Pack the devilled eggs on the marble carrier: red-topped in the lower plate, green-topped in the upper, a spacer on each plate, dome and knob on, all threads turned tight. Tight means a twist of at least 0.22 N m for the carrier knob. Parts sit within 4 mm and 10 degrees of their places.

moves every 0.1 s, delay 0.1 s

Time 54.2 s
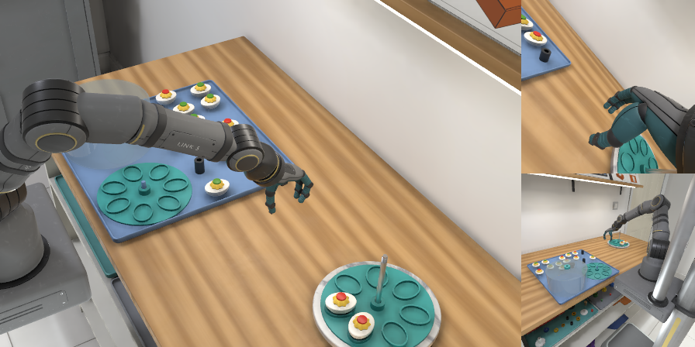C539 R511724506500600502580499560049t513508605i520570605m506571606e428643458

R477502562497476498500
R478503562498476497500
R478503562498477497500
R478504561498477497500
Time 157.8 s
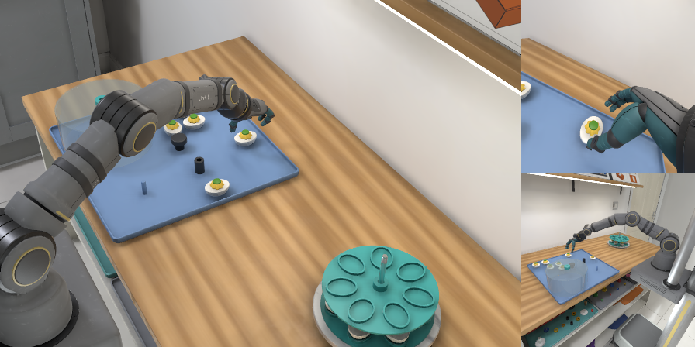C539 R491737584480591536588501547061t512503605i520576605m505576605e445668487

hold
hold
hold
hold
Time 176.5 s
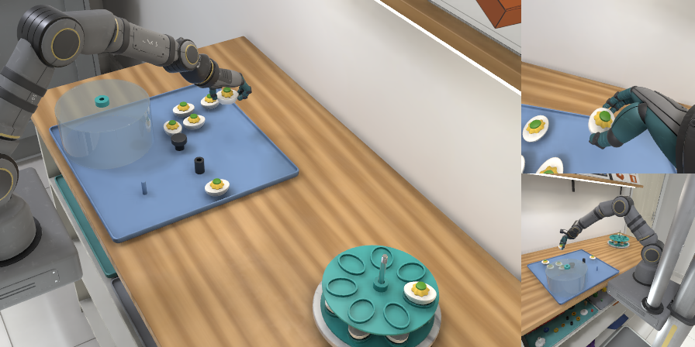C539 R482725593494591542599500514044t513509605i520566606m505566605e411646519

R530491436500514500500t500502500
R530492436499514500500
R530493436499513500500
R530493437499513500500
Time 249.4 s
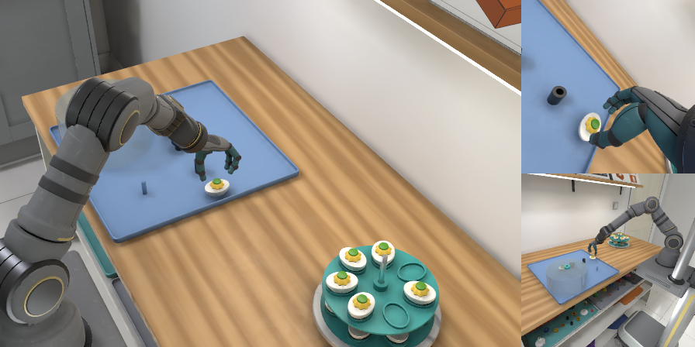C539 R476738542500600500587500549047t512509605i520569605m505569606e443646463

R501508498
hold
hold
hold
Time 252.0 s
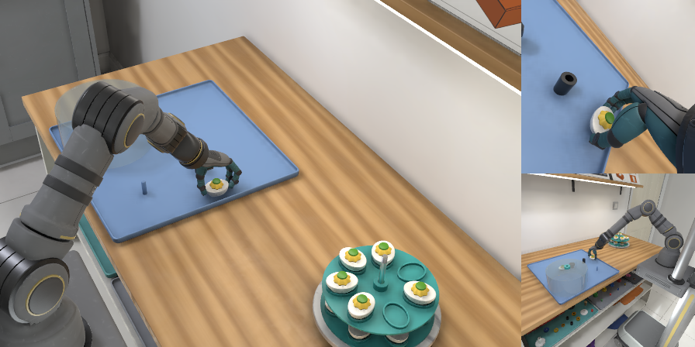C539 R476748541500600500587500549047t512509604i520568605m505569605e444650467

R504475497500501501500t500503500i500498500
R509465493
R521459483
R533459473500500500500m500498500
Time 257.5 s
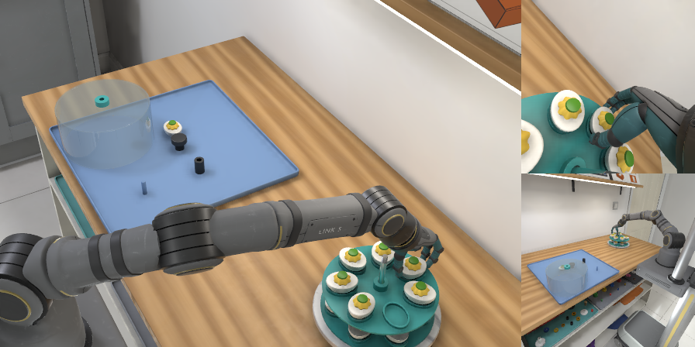C539 R568731469500600500587500549047t512509605i520568605m505569605e476668422

Rt500494500m500506500
R500499500t500497500
R500493500
R501487500
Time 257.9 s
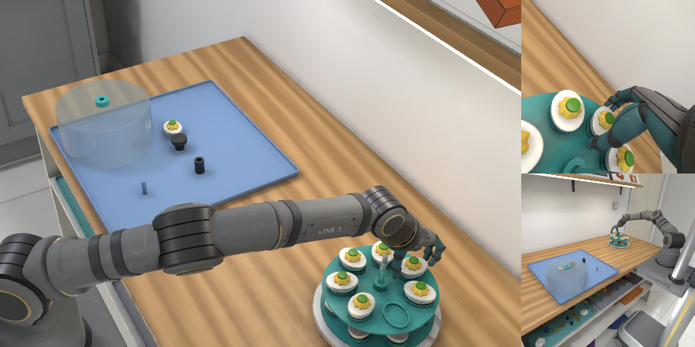C539 R568731469500600500587500549061t512503605i520576605m505576605e476668422

R502478502
R502473508
R497471521502500501500
R490472534504500502500
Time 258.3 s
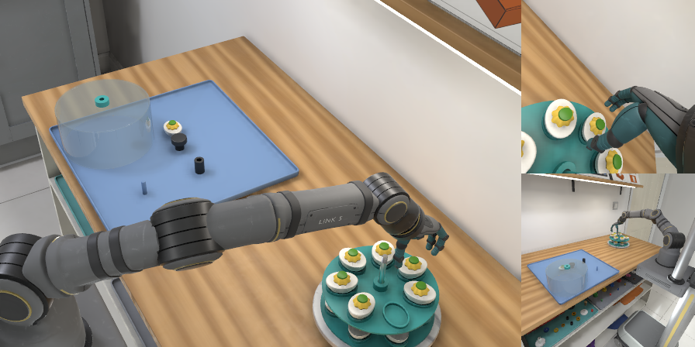C539 R568724471500600500587500549061t512503605i520576605m505576605e476667423

R478477545506501503500
R469482551507501503500e491481510
R461488553507501503500e488477508
R457492552506501503500e487477509
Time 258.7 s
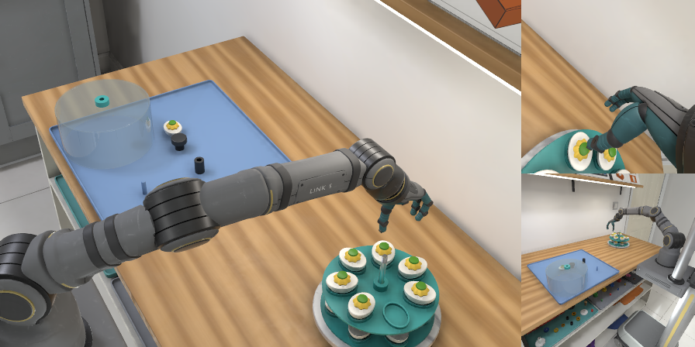C539 R561716486497600507588499548061t512503605i520576605m505576605e474662428

R454496552506500504500
R453498551506500504500
R453500550506500504500
R453501549506501503500
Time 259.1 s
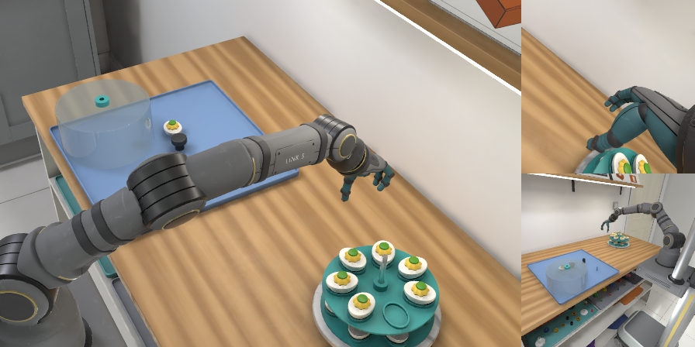C539 R545715504493599514588499547061t512502605i520576605m505576605e469655431

R452503548506501503500
R451504548506501503500
R451505548506500504500
R451505547506500504500
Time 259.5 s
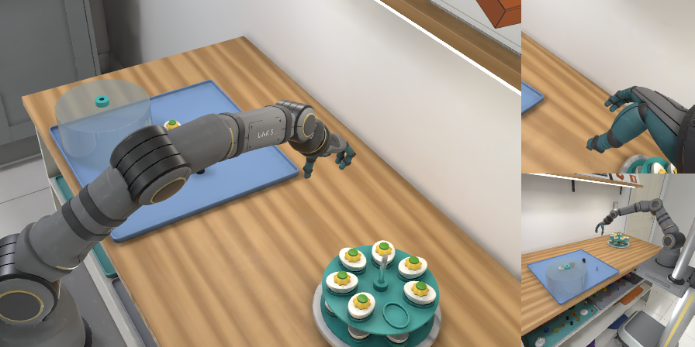C539 R529716521490597521589499546061t512503605i520576605m505576605e463649438

R451506547506500503500e485494523
R450506547506501503500e484495525
R449507546506501503500
R450507546505501503500
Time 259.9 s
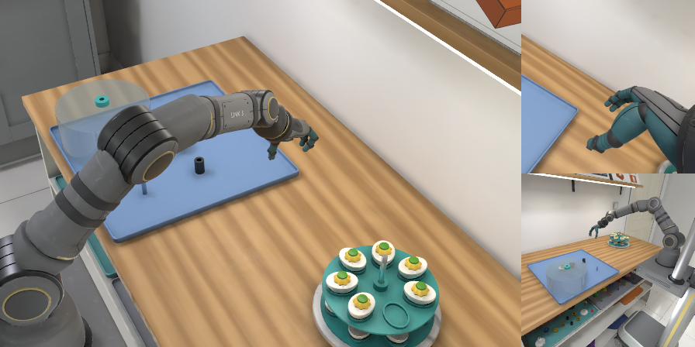C539 R512718537487595527589499546061t512503605i520576605m505576605e458647446

R450509546505500503500
R450509546506500503500
R450510545506500503500
R449510545506501503500
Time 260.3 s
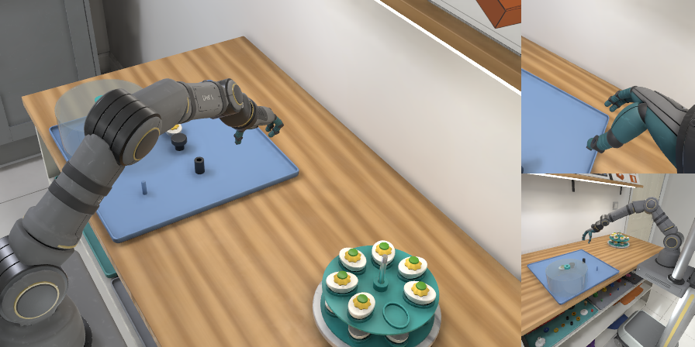C539 R494721553483593533589500545061t512503605i520576605m505576605e451647456

R449511544506501502500
R449512544506501502500e476513531
R449514544506500502500
R450514544506501503500
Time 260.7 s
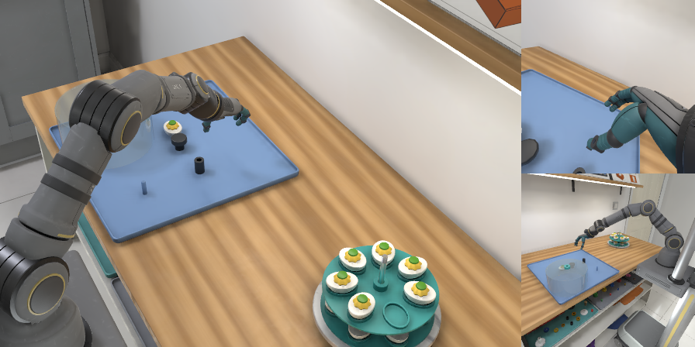C539 R477725569481590539590500544061t512503605i520576605m505576605e443650467

R450516544507501503500
R451517543507501503500
R453519540507500503500
R457521536507500503500
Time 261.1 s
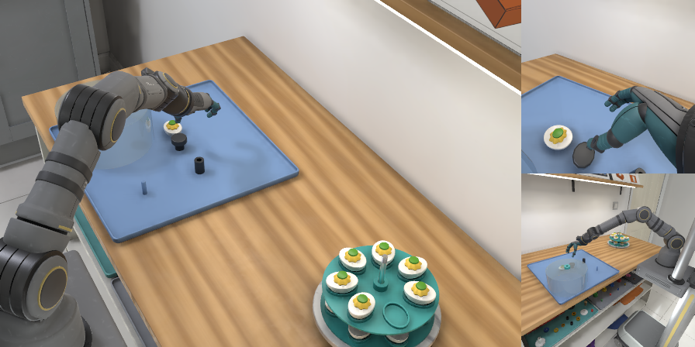C539 R459731584478586546590500544061t512503605i520576605m505576605e435658478

R467522528506500502500
R476521519505501502500
R487515510
hold
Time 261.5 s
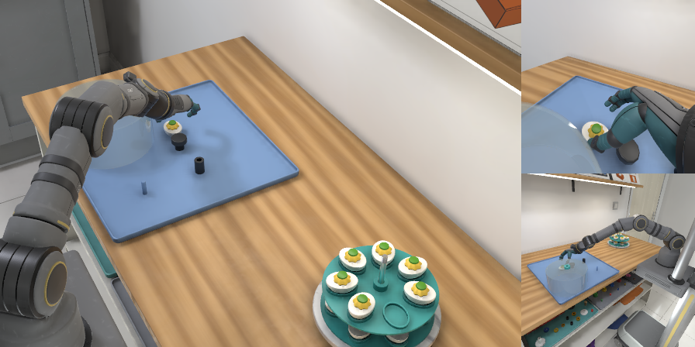C539 R448738594476582551590500543061t512503605i520576605m505576605e428668485

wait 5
R501499499
hold
hold
R501504499t500503500i500496500m500495500
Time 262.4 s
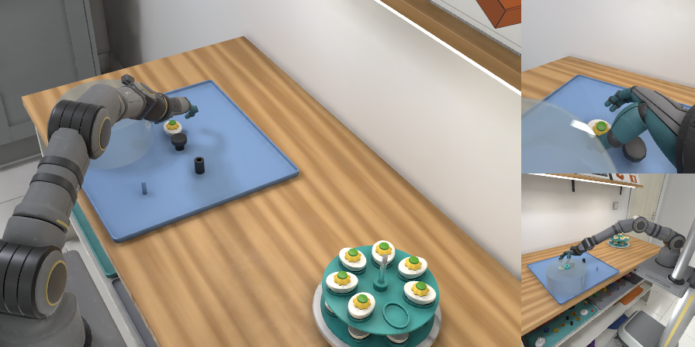C539 R447739594476582552590499543061t512503605i520576605m505576605e426670486

R501510499500499500500
R500515499t500503500i500496500m500495500
R501516499t500503500i500496500
R501515499500500501500t500503500
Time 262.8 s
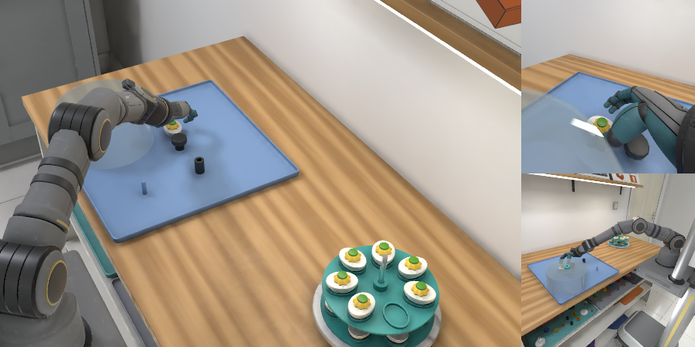C539 R447743594475582552590499544053t512505605i520572605m505571605e426671486

R501514499t500499500i500500499
Rt500502500i500499500m500498500
R501504499t500501500m501500500
Rt500502500i500498501m500499500
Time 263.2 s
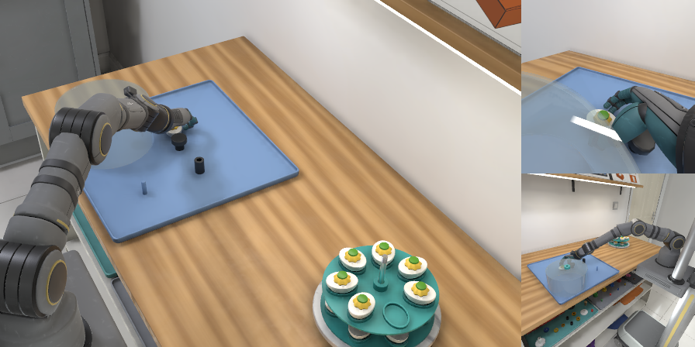C539 R447747594475582552590500544050t512507605i520570605m505569605e426674487

R500500499i500499500
Rt500500499
Rt500501500i500501500m500501500
Rt500504500i500495500m500495500
Rt500505500i500495500
Rt500505500i500495500m500495500
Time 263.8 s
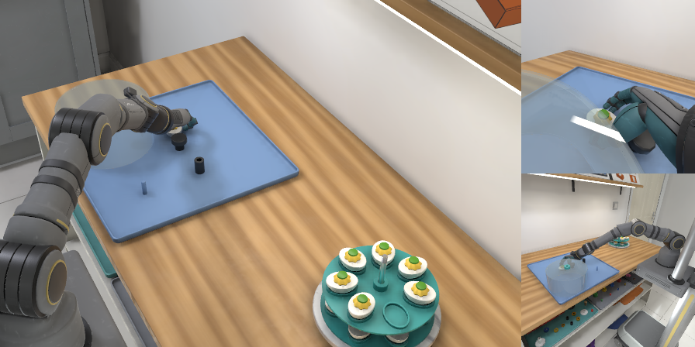C539 R447748594475582552590500544046t513509605i520568606m505568605e426674487

Rt500504500i500497500m500497500
Rt500501500i500499500m500499500
Rt500502500i500498500m500498500
R501496499t500503500
R501491499i500498500
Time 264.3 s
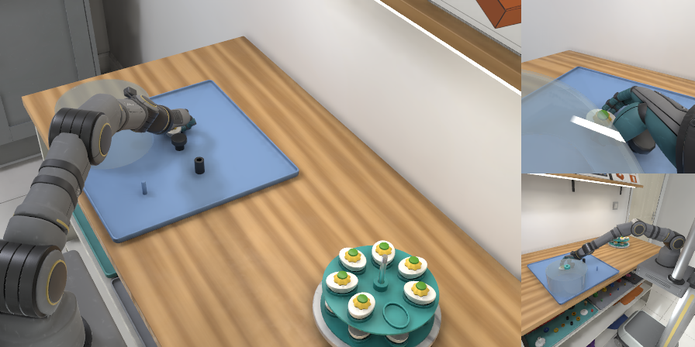C539 R447747594475582552590500544036t513514605i520562606m505563606e426674487

R502482498i500497499m500498499
R503471495t500503499m500497499
R508462487i500498500
R514457475500501500500
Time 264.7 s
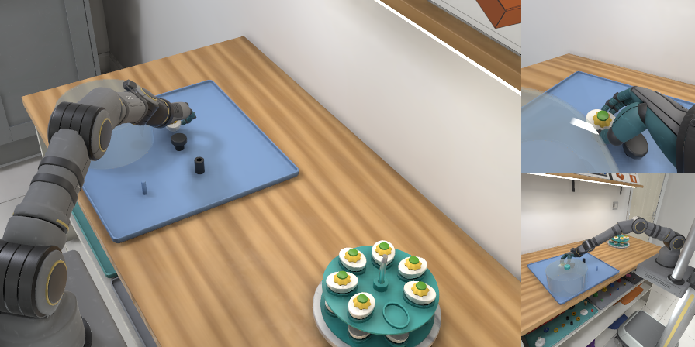C539 R448741593475582552590500543033t512515604i520560605m505561605e426671486

R521458463500502500500e507450472
R527462454e507450467
R531468449499502500500
R533473446
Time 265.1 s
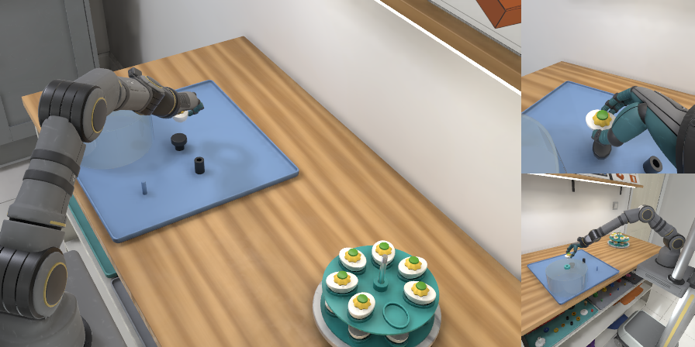C539 R455727582476582553591500542033t512515604i520560606m505561605e428655478

R534477444499502500500
R534479443
R534482443500502500500
R535484442
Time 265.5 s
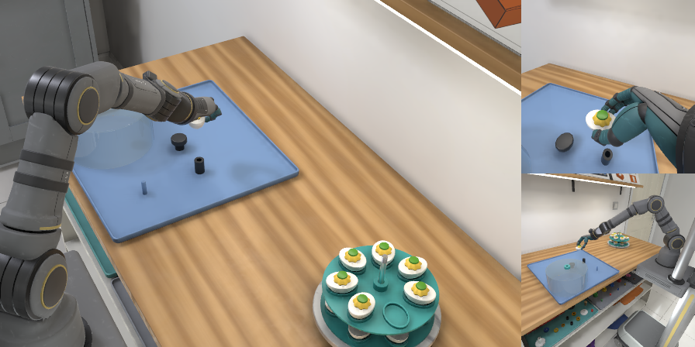C539 R466719563477582553592500540033t512515604i520560606m505561605e429642466

R535486442500502500500
R536487442
R535489444499502501500e525487452
R533491447
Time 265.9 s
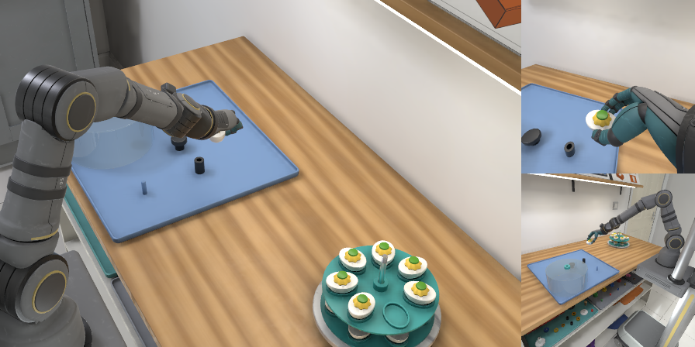C539 R478714544478582554592500538033t512515604i520560606m505561605e431634453

R532492449
R532492450500501500500
R533492449
R534492447500502500500e522507444
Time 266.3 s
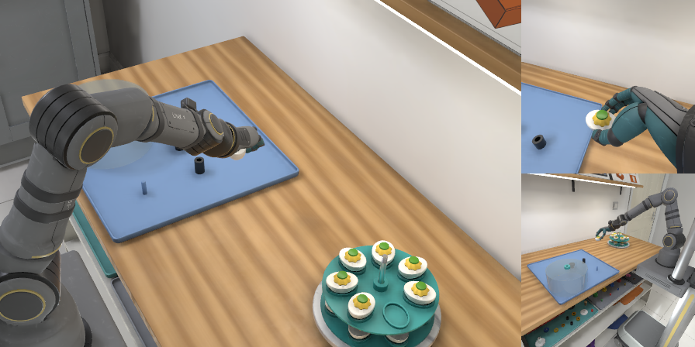C539 R489712527479582553593500537033t512515604i520560606m505561605e441632436

R537491445e522513439
R538492444e521519437
R539493443501501500500e520525435
R539494443501502500500e516530437
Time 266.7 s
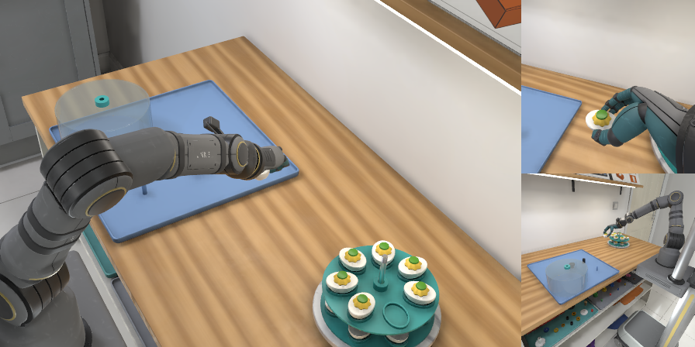C539 R501710509480582553594500535033t512515604i520560606m505561605e448636417

R539495443e512534441
R539497443500502500500e509537446
R539499444
R540501444500502500500
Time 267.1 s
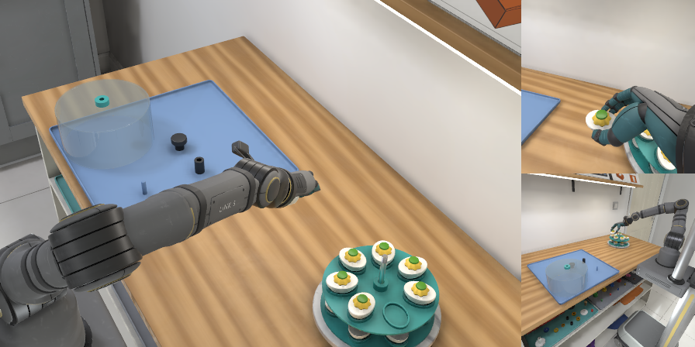C539 R514708489481582554594500533033t512515604i520560606m505561605e453646397

R540503445
R540504445500502500500
R541506446500502500500
R541508447e506536483
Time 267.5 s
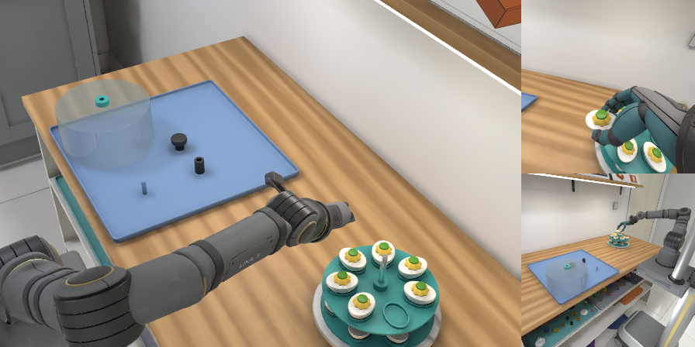C539 R528709471482582555595500531033t512515604i520560606m505561605e454659384

R542511449500502501500e508535488
R543514450500502500500e512534494
R544519453500502500500e514532500
R542524460500502500500e516531505
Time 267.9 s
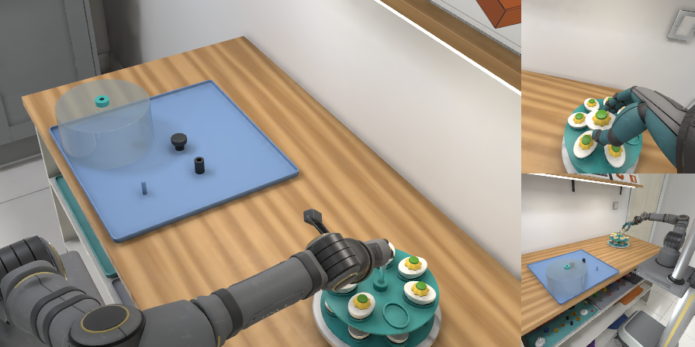C539 R542713453483582555596500529033t512515604i520560606m505561605e457671379

R539529469499502500500e520530511
R532530482499502500500
R523529492
R514520499
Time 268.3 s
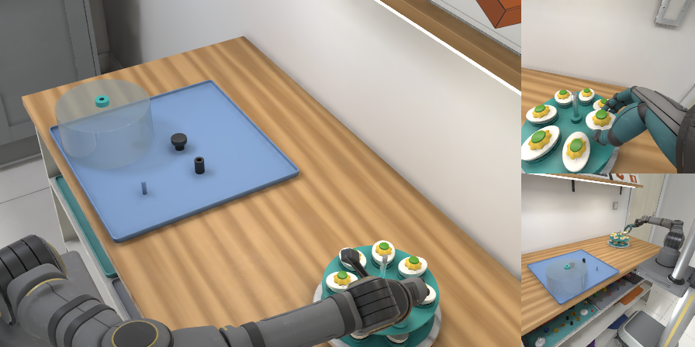C539 R555722443483582555596501528033t512515604i520560606m505561605e463681382

hold
hold
hold
hold
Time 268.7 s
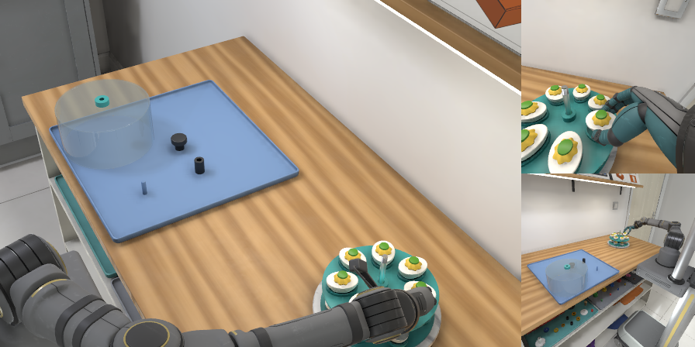C539 R558726443484582555596501527033t512515604i520560606m505561605e466685384

hold
hold
R499499501
hold
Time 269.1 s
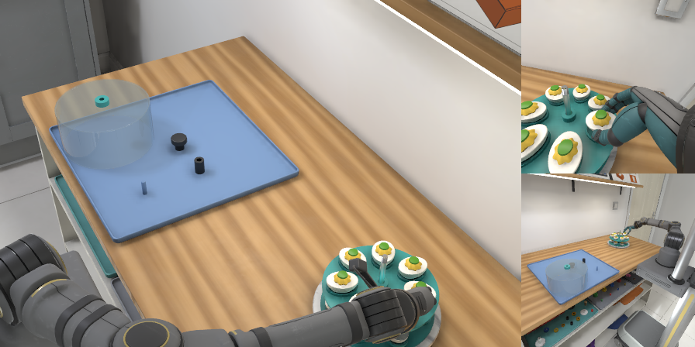C539 R558726443484582555596500527033t512515604i520560606m505561605e466685384

hold
hold
R501501500505501501500
R501503500509502502500
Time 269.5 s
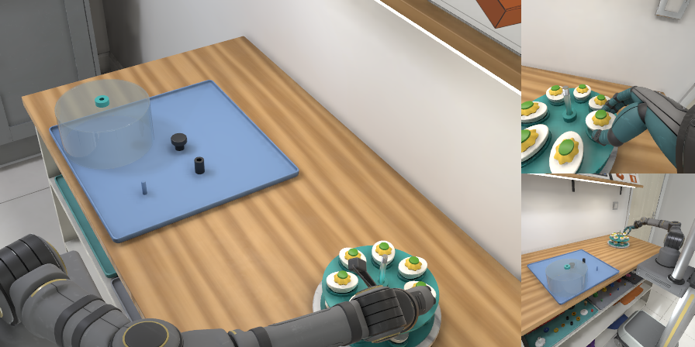C539 R557726443484582555596500527033t512515604i520560606m505561605e466684384

R501505499512503503500
R501505499513503503500
R501507499512502502500
R501508499510502502500
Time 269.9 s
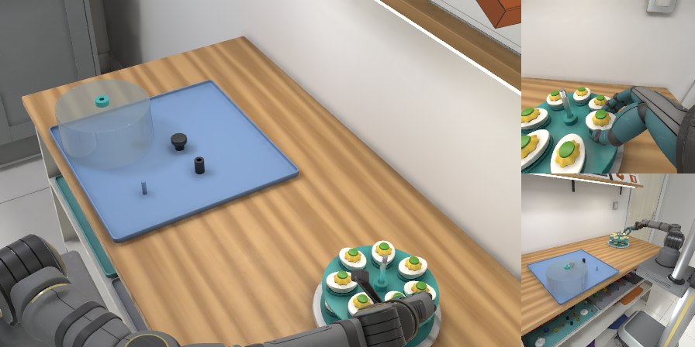C539 R558727443484573566597500524033t512515604i520560606m505561605e465689383

R501509500507501501500
R501508500
hold
hold
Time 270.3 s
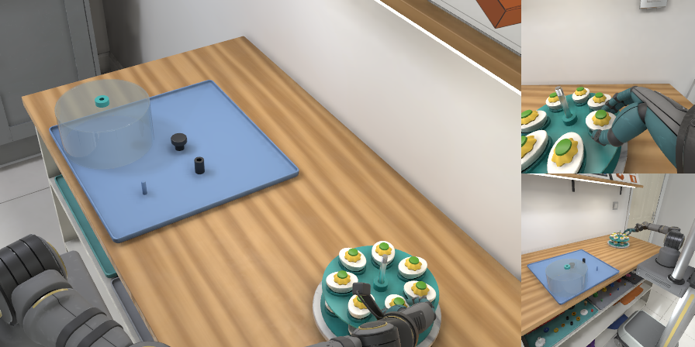C539 R558730443483568572597499523033t512515604i520560606m505561605e465694383

hold
hold
Rt500501500i500500499m501500500
Rt500498500i500504500m500504500
Rt500495500i500508500m500507500
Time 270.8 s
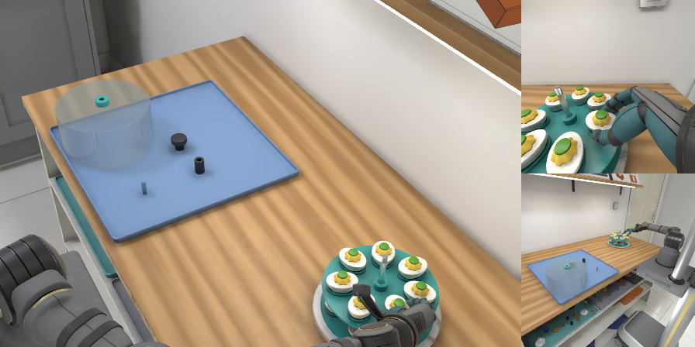C539 R558730443484567572597499523033t512515604i520560605m505561605e465695383

Rt500495500i500508500m500507500
Rt501496500m500505500
hold
R500494501
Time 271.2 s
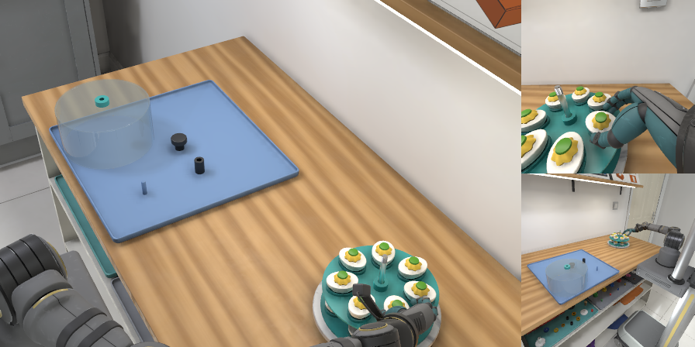C539 R558730443484567572597499523046t512510604i520569605m505568605e465695383

R500487501
R502479503
R503473508499500500500
R500470522496498499500
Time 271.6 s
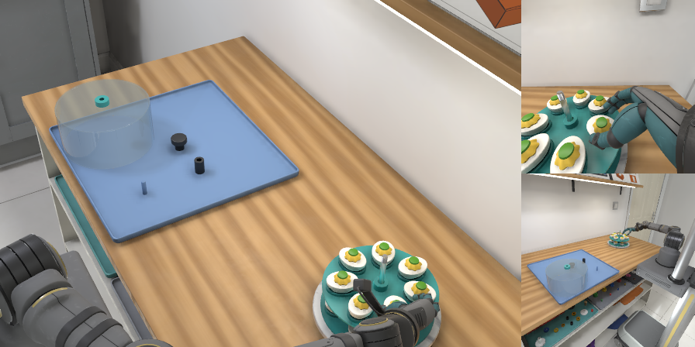C539 R558727444484567572597499523048t513509604i520569605m505569605e465693383

R494470536493495498500e507475511
R484475549490493497500e505472511
R474482556489492497500e503471510
R467488558489493497500
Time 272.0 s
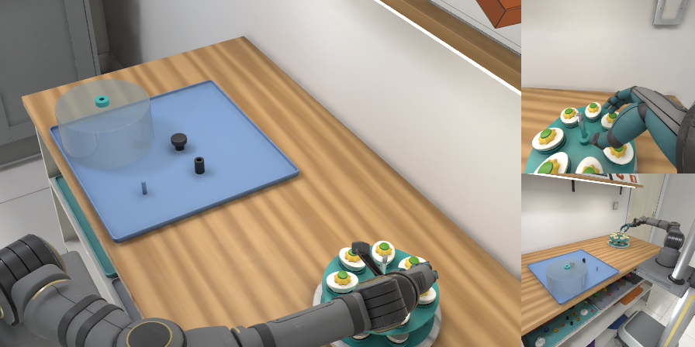C539 R557717454482572566596499527048t513509604i520569605m505569605e467684386

R462493558490493497500
R459497557490493496500
R457500557490493496500e499465519
R456502556491493496500
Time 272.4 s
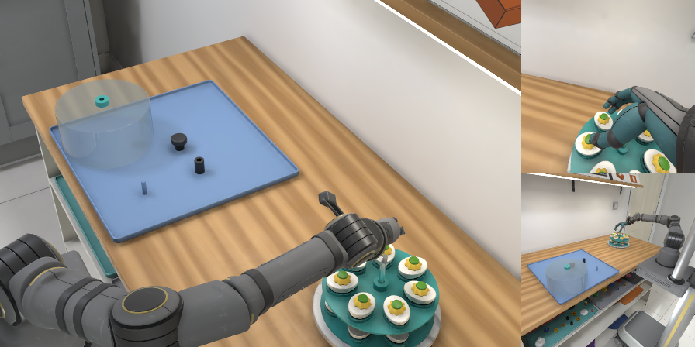C539 R545714473480581555594499535048t513509604i520570605m505569605e467673390

R456503555491493497500
R456504554491493496500
R455505553491493496500
R455506552491493496500e495468541
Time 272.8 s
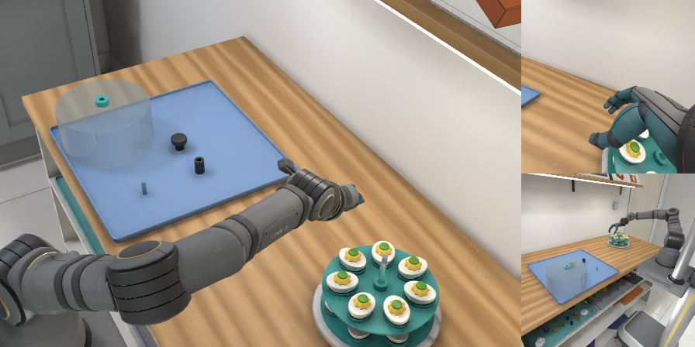C539 R530716491480587544590500543048t513509604i520570605m505569605e466660399

R454507552491493496500e494472544
R454508552491493495500e492475548
R454509552492494495500e490478550
R453510551492494495500e489482551
